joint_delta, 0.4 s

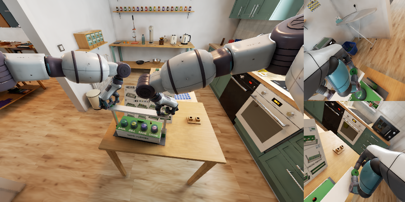R joints 121 17 -115 112 89 -102 167, 577 -27 257, 0 0 -100, 23 -97 0, 12, tips 23 35 133, 27 78 135, 9 56 79. L joints 116 47 -113 98 105 -110 -165, 602 329 256, -1 0 -100, 84 -55 -1, 11, tips 25 -35 133, 26 -78 136, 9 -55 79. Torso joints 530. Base. Camera 160 10 715, 75 9 -65, 12 -99 0

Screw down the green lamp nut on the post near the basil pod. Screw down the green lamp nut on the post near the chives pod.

R526521481561403549366506t501497500i499506500m500499507 L497509509460586524642506t499503499i499494499m500501510 T498 B500500500
